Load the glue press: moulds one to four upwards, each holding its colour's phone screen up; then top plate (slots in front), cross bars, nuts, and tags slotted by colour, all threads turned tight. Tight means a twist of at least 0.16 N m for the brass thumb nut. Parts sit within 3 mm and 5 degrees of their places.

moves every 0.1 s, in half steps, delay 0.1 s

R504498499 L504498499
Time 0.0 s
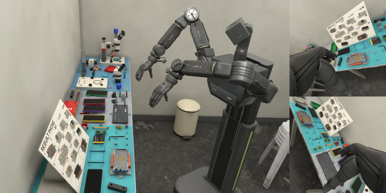C529 R513687640500600500416500446081t513490603i518589604m503590605r489590602l476588586e580592677 L528670538500600500584500554081t513510603i518411604m503410605r489410602l476412586e610612508

R503498495
R499502480497494503500
R495506450489488507500
R489508414482480510500
R487508380473476516500
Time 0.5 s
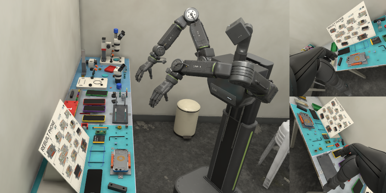C529 R512688637499600498418498443081t513490603i518589604m503590605r489590602l476588586e578593677 L529670538500600500584500554081t513510603i518411604m503410605r489410602l476412586e610612507

R486504358468474520500e426564519 L502500500
R487496345461478525500e420586526
R486484347459486526500e420608535
R484476366459500526500e425626540
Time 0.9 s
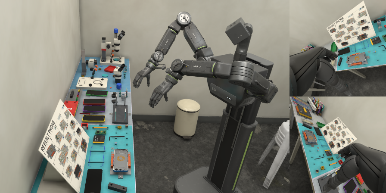C529 R509689612490597480428479434081t513490603i518589604m503590605r489590602l476588586e566602680 L528671538500600500584500554081t513510603i518411604m503410605r489410602l476412586e610612508

R477468399464514522500e438642545
R470468441473526518500e456652549
R463470490488532511500e478654550
R463480537505536503500e502648553
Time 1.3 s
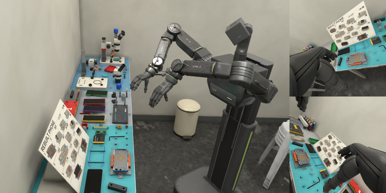C529 R504684592475588461430455444081t513490603i518589604m503590605r489590602l476588586e555624686 L528671538500600500584500554081t513510603i518411604m503410605r489410602l476412586e610612508

R470494576519534492500e520636551
R487508605527528484500e537622547
R505516624533518474500e554602547
R526520632534508470500e563584541
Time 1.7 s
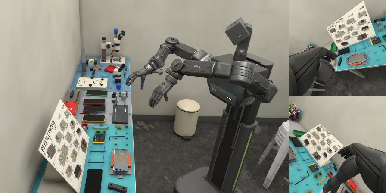C529 R497682603471592473419461457081t513490603i518589604m503590605r489590602l476588586e558649695 L528671539500600500584500554081t513510603i518411604m503410605r489410602l476412586e610612508

R542520630532498468500e570566539
R552516622528492471500e569548534
R555510607523488474500e563536527
R552506585517488478500e554524523
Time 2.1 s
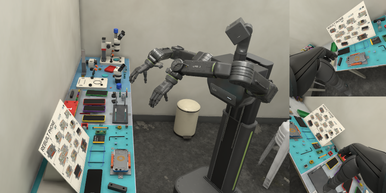C529 R503686624486598489413482454081t513490603i518589604m503590605r489590602l476588586e570663702 L528671539500600500584500554081t513510603i518411604m503410605r489410602l476412586e610612507

R541502563513488483500e538514514
R527500537510492490500e520504508
R514498517e509500504
hold
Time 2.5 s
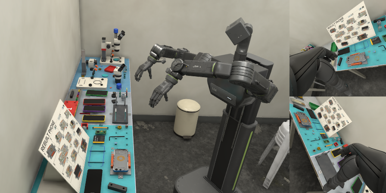C529 R512687639500600499415499447081t513490603i518589604m503590605r489590602l476588586e579667706 L528670539500600500584500554081t513510603i518411604m503410605r489410602l476412586e610612507

hold
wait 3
R504498499
R505496497
hold
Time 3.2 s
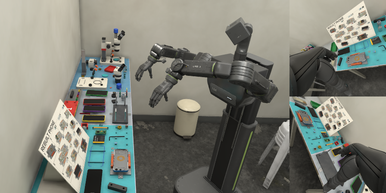C529 R512687640500600500416500446081t513490603i518589604m503590605r489590602l476588586e579667706 L528671539500600500584500554081t513510603i518411604m503410605r489410602l476412586e610612507

hold
hold
L525498484500502500500
L550498468500504500500
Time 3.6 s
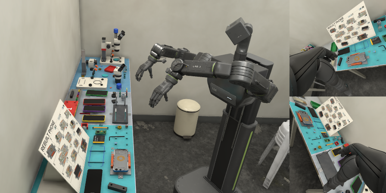C529 R513687640500600500416500446081t513490603i518589604m503590605r489590602l476588586e579667706 L528671538500600500584500554081t513510603i518411604m503410605r489410602l476412586e610612507

L582498445500508500500
L605498431500508500500e593490424
L618498422500510500500e613494419
L622500421500510500500e624504421
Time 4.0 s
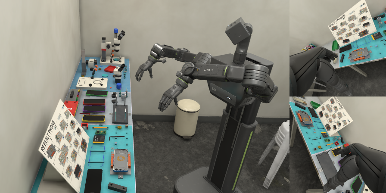C529 R513687640500600500416500446081t513490603i518589604m503590605r489590602l476588586e579667706 L542670529500600500586500551081t513510603i518411604m503410605r489410602l476412586e621610497

L622500421500510498500e631516425
L621500419500510498500e638526432
L623500419500512498500e648540440
L623500419500512498500e653552451
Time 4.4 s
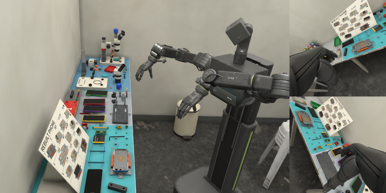C529 R513687640500600500416500446081t513490603i518589604m503590605r489590602l476588586e579667706 L563671514499600500589501545081t513510603i518411604m503410605r489410602l476412586e644612483

L623500419500510498500e656566463
L621500419500510498500e657580477
L621500419500510498500
L621502419500510498500
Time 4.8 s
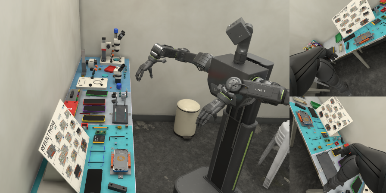C529 R513687640500600500416500446081t513490603i518589604m503590605r489590602l476588586e579667706 L582671501499600500592501540081t513510603i518411604m503410605r489410602l476412586e672623476

L620514422500510498500
L614532425502510498500
L595564438500510498500
L569590454
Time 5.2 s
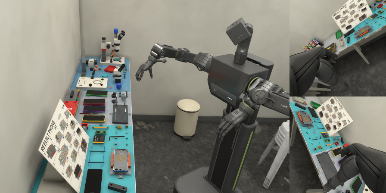C529 R513687640500600500416500446081t513490603i518589604m503590605r489590602l476588586e579667706 L605674486499600500594501533081t513510603i518411604m503410605r489410602l476412586e697646478

L541594474e549554536
L522578489
L510546498500500498500
L504520499
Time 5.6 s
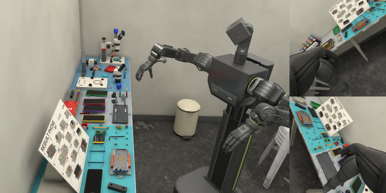C529 R513687640500600500416500446081t513490603i518589604m503590605r489590602l476588586e579667706 L612689481500600500595500531081t513510603i518411604m503410605r489410602l476412586e708659485

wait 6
L502498502
hold
hold
Rt500503501i500499500m500510498r499512495l500491505
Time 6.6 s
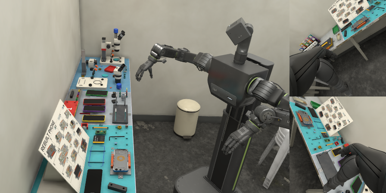C529 R513687640500600500416500446081t513490603i518589604m503590605r489590602l476588586e579667706 L612691481500600500595500531081t513510603i518411604m503410605r489410602l476412586e708659485

Ri501489503l498489505
Ri501484504m500509498l496486506
Ri502484503l497485504
Ri502483501l498485503
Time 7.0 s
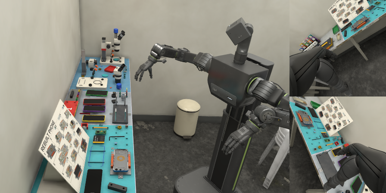C529 R513687640500600500416500446081t513492604i519580607m503599603r489601598l474577591e579667706 L612691481500600500595500531081t513510603i518411604m503410605r489410602l476412586e708659485

Ri501483500l501486502
Ri499484499l503486500
Ri498484497l504487499
Ri498484496l505487498
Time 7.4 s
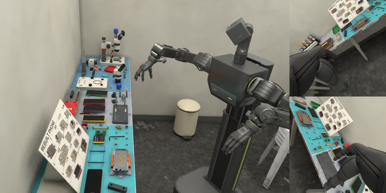C529 R513687640500600500416500446074t513493604i520558608m503601603r489602597l474558594e579667706 L612691481500600500595500531081t513510603i518411604m503410605r489410602l476412586e708659485

Ri498485495l505488497
Ri499488495l505488496
Rl505488495
Ri500496497l504490494
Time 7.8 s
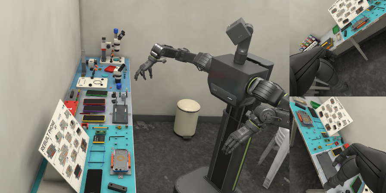C529 R513687640500600500416500446066t513493604i517541603m503601603r489602597l479544592e579667706 L612691481500600500595500531081t513510603i518411604m503410605r489410602l476412586e708659485

Ri499497497l503493495
Ri499497497l502496496
R502500502i500497497l501497496
R501500504i500497497l501498496
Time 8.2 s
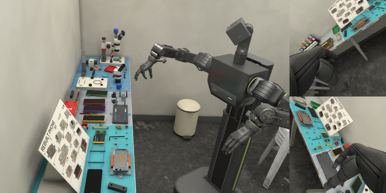C529 R513687640500600500416500446062t513493604i517534598m503601603r489602597l484531585e579667706 L612691481500600500595500531081t513510603i518411604m503410605r489410602l476412586e708659485

Ri500497497l501498496
Ri500498497l501497496
Ri500498497l501497496
Ri500498497l500498496
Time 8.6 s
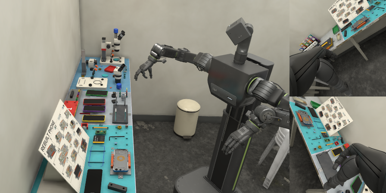C529 R513687640500600500416500446060t513493604i517530594m503601603r489602597l486528579e579667706 L612691481500600500595500531081t513510603i518411604m503410605r489410602l476412586e708659485

Ri500498496l500499497
Rl500499497 B500498500
Ri500499496l500499496 B502491500
Ri499499496l500499496 B504482501
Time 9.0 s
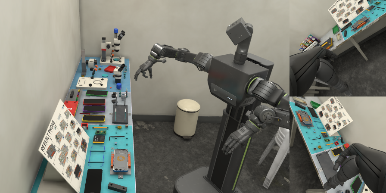C529 R512687640500600500416500446059t513493604i517528589m503601603r489602597l486526574e579667706 L612691481500600500595500531081t513510603i518411604m503410605r489410602l476412586e708659485

Ri499499496l500499496 B506472501
Ri500499496l500500496 L494496508 B508463501
Ri500499496l500500496 B510454501
Ri500499496l500500496 B512447502
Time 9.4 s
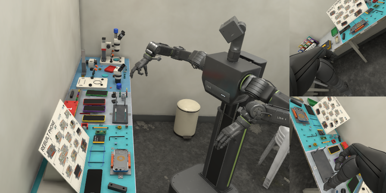C529 R503687649500600500416500446058t513493604i516526584m503601603r489602597l486525568e571667714 L603691490500600500595500531081t513510603i518411604m503410605r489410602l476412586e700659493

R500500502i500499496l500500496 B513442502
Ri500499496l500500496 B513438502
Ri500500496l500500496 B514435502
Ri500500496l500501496 B514433502
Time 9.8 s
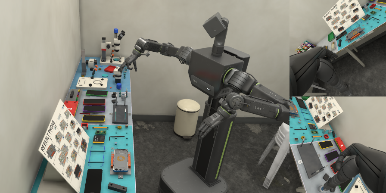C529 R484687667500600500416500446058t513493604i516525579m503601603r489602597l486525563e553667731 L585691508500600500595500532081t513510603i518411604m503410605r489410602l476412586e683659511

Ri500500496l499501497 B514433502
Ri500500496l499501497 B514435502
Ri500501496l499501496 B514438502
Ri500501496 B513442502
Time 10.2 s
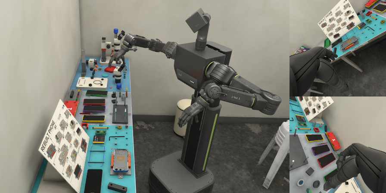C529 R463687687500600500416500445058t513493604i516525573m503601603r489602597l485526559e531667751 L565690529500600500595500532081t513510603i518411604m503410605r489410602l476412586e664659532

Ri500501496l500501496 B511448501
Ri500501496l499502497 B510455501
Ri500501496l499502497 B508463501
Ri500501496 B506471501
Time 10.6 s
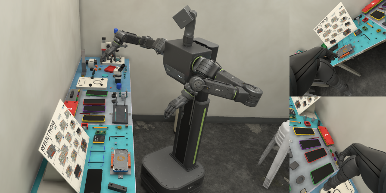C529 R447687701500600500417500445059t513493604i516527568m503601603r489602597l485528554e514667766 L549690544500600500595500533081t513510603i518411604m503410605r489410602l476412586e647659548

Ri500501496 B504481501
Ri501502496 B502490500
Ri501502496
hold
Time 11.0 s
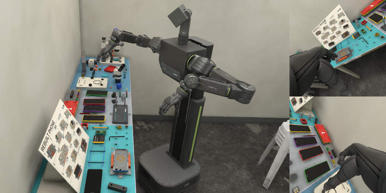C529 R442687706500600500417500445059t513493604i517528562m503601603r489602597l484528552e507667773 L544690549500600500594500533081t513510603i518411604m503410605r489410602l476412586e641659555

hold
hold
hold
R500502502 L500500502
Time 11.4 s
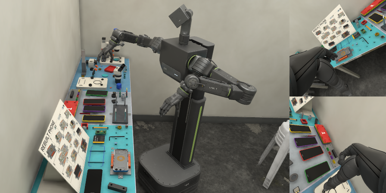C529 R443687706500600500417500445060t513493604i517529561m503601603r489602597l484528552e508667773 L545691548500600500594500533081t513510603i518411604m503410605r489410602l476412586e641659555

R502512502e500512500 L502512502e500512500
R502528500e500530500 L502530500e500530500
R502546500e502544500 L502548500e500544500
R502554500e502548502 L502554500e502546502
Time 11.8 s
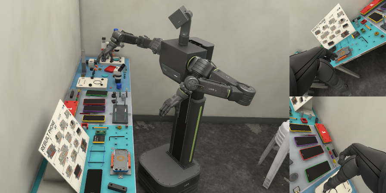C529 R443690706500600500417500445060t513493604i517529561m503601603r489602597l484528552e508669773 L545694549500600500594500533081t513510603i518411604m503410605r489410602l476412586e641661555

R502556502e502550502 L502556502e502550502
R502552502e500554500 L502550502e500552500
R502540502e496552499 L500540502e498552498
Re496534499 Le498534498
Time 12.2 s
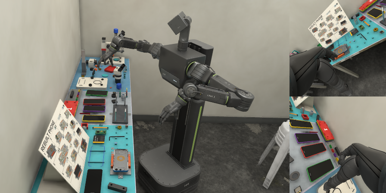C529 R443699706500600500417500445060t513493604i517529561m503601603r489602597l484528552e508678773 L545703549500600500594500533081t513510603i518411604m503410605r489410602l476412586e641670555

hold
L502500500
hold
hold
L502500502
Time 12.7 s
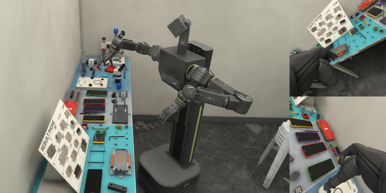C529 R443702706500600500417500445060t513493604i517529561m503601603r489602597l484528552e508682773 L545706548500600500594500533081t513510603i518411604m503410605r489410602l476412586e641674555

hold
R500502500
R498504498498502498500
R493508497495504497500e495510495
R491514496490508494500e494522491
R486522491488510492500e492526490
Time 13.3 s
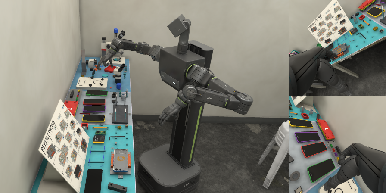C529 R442703705501600499416500446060t513493604i517529561m503601603r489602597l484528552e507683773 L545706549500600500594500533081t513510603i518411604m503410605r489410602l476412586e641674555

R482528486484512491500e488532484
R477534481481514490500e485536481
R475540471481514488500e480542476
R473544461480514486500e473544469
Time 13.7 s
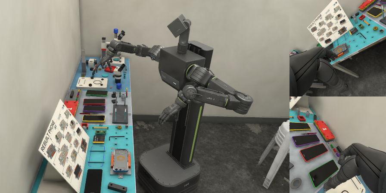C529 R439707703506599490413501451060t513493604i517529561m503601603r489602597l484528552e505688770 L545706549500600500594500533081t513510603i518411604m503410605r489410602l476412586e641674555

R470548449478514484500e467546462
R469548437478512483500e461546455
R470548423480510482500e453544447
R470546411482508484500e448538442
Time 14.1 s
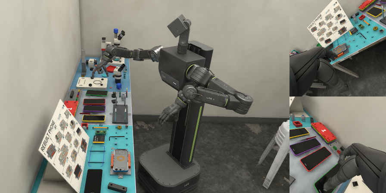C529 R434715696513597478409503458060t513493604i517529561m503601603r489602597l484528552e500696764 L545706549500600500594500533081t513510603i518411604m503410605r489410602l476412586e641674555

R471542400487506487500e442532435
R473536391489504488500e439522432
R474528387492502492500e435510429
R476520386497502495500e434496427
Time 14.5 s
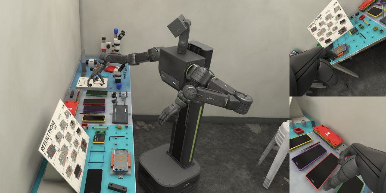C529 R428724677523592468408510462060t513493604i517529561m503601603r489602597l484528552e489701753 L545706549500600500594500533081t513510603i518411604m503410605r489410602l476412586e641674555

R475514391502500498500e434484427
R475506399504500501500e435470429
R471500410509502504500e439462432
R468492423510504510500e445454437
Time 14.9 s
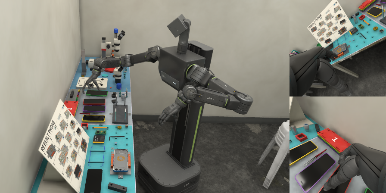C529 R423727657526591468409513462060t513493604i517529561m503601603r489602597l484528552e477699740 L545706548500600500594500533081t513510603i518411604m503410605r489410602l476412586e641674555

R465484436513504513500e450448442
R462480449514504515500e456440449
R459476462514506517500e463440455
R459472474515506519500e471442461
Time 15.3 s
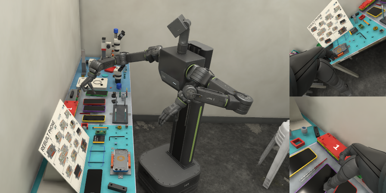C529 R417726645520595475407510465060t513493604i517529561m503601603r489602597l484528552e468690729 L545706548500600500594500533081t513510603i518411604m503410605r489410602l476412586e641674555

R460472486513508520500e476448466
R462472494512508518500e482450473
R467474499509508514500e487460480
R472476502507506511500e490468484
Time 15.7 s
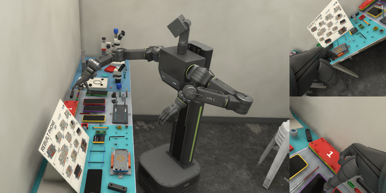C529 R409721641508598483405503469060t513493604i517529561m503601603r489602597l484528552e463681724 L545706548500600500594500533081t513510603i518411604m503410605r489410602l476412586e641674555

R480482504504504509500e493478489
R488488503503502505500
R497494503
hold
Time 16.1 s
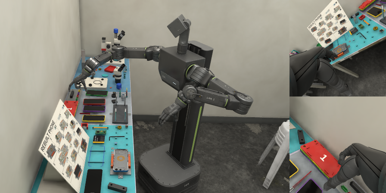C529 R404718642502599486404498472060t513493604i517529561m503601603r489602597l484528552e462676722 L545706548500600500594500533081t513510603i518411604m503410605r489410602l476412586e641674555

hold
R492500483498502500500
R479500462496506501500
R462506433496508499500
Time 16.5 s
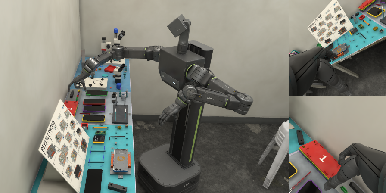C529 R403718640502599486404498473060t513493604i517529561m503601603r489602597l484528552e462676721 L545706549500600500594500533081t513510603i518411604m503410605r489410602l476412586e641674555

R455518420496510499500
R461550429496510501500
R475576452
R489582480497504503500
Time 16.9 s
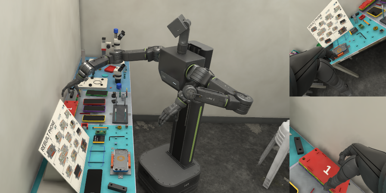C529 R396723627502599484402499478060t513493604i517529561m503601603r489602597l484528552e460678705 L545706548500600500594500533081t513510603i518411604m503410605r489410602l476412586e641674555

R497566495e506526480
R500540502
R500518502
R500504502500500500500
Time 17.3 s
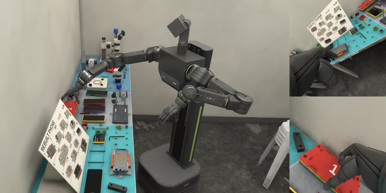C529 R395734626501598482402497479060t513493604i517529561m503601603r489602597l484528552e461683700 L545706548500600500594500533081t513510603i518411604m503410605r489410602l476412586e641674555

hold
R502498502
R500502502
R495518503
R489534505
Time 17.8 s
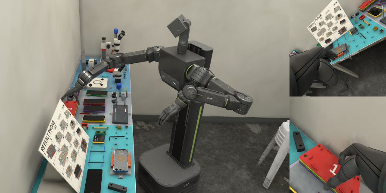C529 R395735626501598482402498479060t513493604i517529561m503601603r489602597l484528552e461683700 L545706548500600500594500533081t513510603i518411604m503410605r489410602l476412586e641674555

R487546507
R489546507
R495542505
R498534502
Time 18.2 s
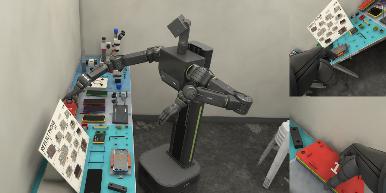C529 R392742626502598482402498479060t513493604i517529561m503601603r489602597l484528552e462687697 L545706548500600500594500533081t513510603i518411604m503410605r489410602l476412586e641674555

hold
R502510502
R502500502
hold
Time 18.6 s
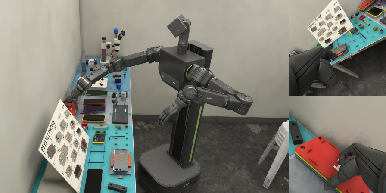C529 R392746626501598482402498479060t513493604i517529561m503601603r489602597l484528552e463689696 L545706548500600500594500533081t513510603i518411604m503410605r489410602l476412586e641674555

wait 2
Rt499503500m500493502r500493503
Rm500492502
Rt500504500m500492502r501492503
Rt500506500m500492502r501492503
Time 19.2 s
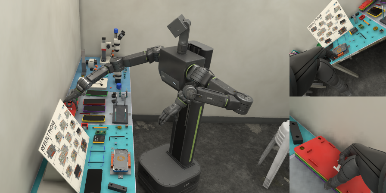C529 R392746626501598482402497479056t512495604i517529561m503597604r489597599l484528552e463689696 L545706548500600500594500533081t513510603i518411604m503410605r489410602l476412586e641674555

Rt500507500m500492502r501493502
Rt500511501m500492502r501492502
Rt499514501
Rt498516501
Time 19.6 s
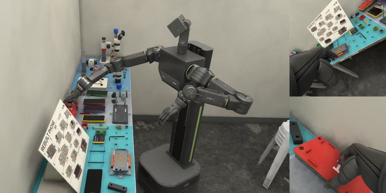C529 R392746626501598482402497479054t513495604i517529561m503595605r489593601l484528552e463689696 L545706548500600500594500533081t513510603i518411604m503410605r489410602l476412586e641674555

Rt496519501
hold
hold
R500472502
